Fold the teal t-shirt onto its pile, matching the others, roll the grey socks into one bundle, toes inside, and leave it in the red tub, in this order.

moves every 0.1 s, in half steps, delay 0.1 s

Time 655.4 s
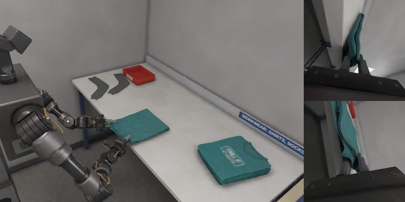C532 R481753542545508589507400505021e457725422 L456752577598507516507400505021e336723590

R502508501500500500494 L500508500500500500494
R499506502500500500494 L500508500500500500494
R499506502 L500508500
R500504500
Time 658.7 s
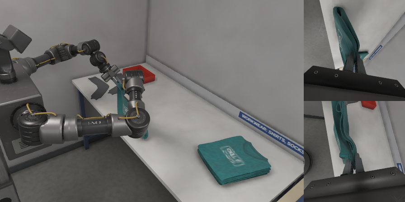C532 R490683548509577563570450551008e495651448 L465683583563577490569450551006e369648616

R497430500485500519500e487358501 L497432498486502520500e508392481
R499436494487500515500e482392505 L496434499487500518500e509406477
R493444495490500515500e481428513 L495444497490500515500e508428479
R498462496493500510500e484448509 L497462498493500510500e504448483
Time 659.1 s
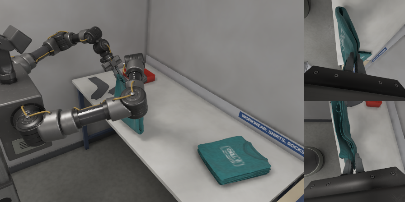C532 R489670548499583555575464555008e492628451 L464670582553583482575464555006e372628613

R501476498495500507500e488466506 L498476499495500507500e504466488
R500490500e495484504 L500490500e503484492
L500496500499500502500
hold
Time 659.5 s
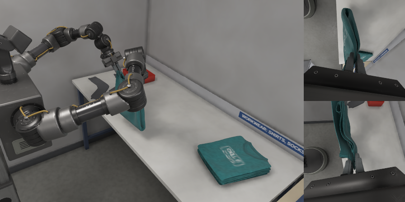C532 R489666548496585553577469556008e490621452 L464666582549585480577469556006e372620610

R500498500
hold
hold
hold
